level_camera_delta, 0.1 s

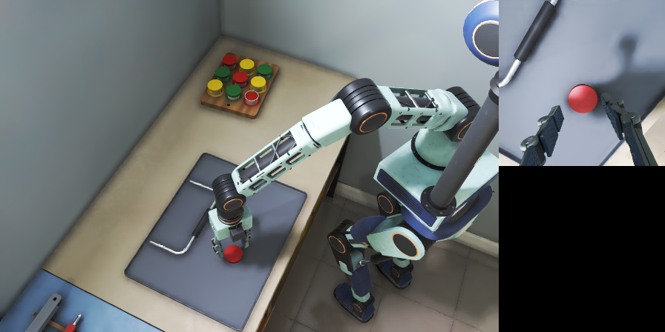R -46 1225 580, 0 100 0, 91 0 42, 62. Base. Camera 2072, 0 82 57, 100 0 0

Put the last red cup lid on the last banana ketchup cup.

R500512500
